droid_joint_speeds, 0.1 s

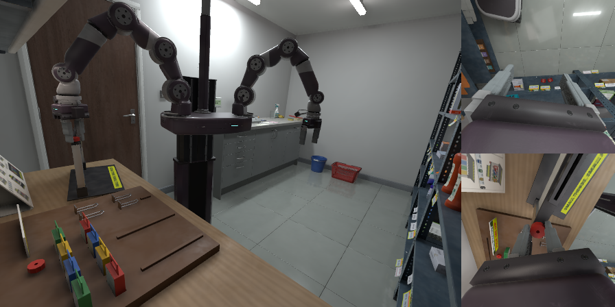R joints 92 20 26 98 0 35 -129, 47 -567 243, 0 0 -100, -60 80 0, 29. L joints 43 18 31 101 0 31 -43, 322 432 227, 0 0 -100, 0 100 0, 94. Torso joints 872. Base. Camera 980 -508 438, -79 54 -28, 55 83 7

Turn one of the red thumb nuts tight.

[0.01, -0.02, 0.02, 0.01, 0.02, -0.03, 2.18, 1.00, 0.00, 0.00, 0.00, 0.00, 0.00, 0.00, 0.00, 0.00, 0.000, 0.000, 0.000, 0.00]
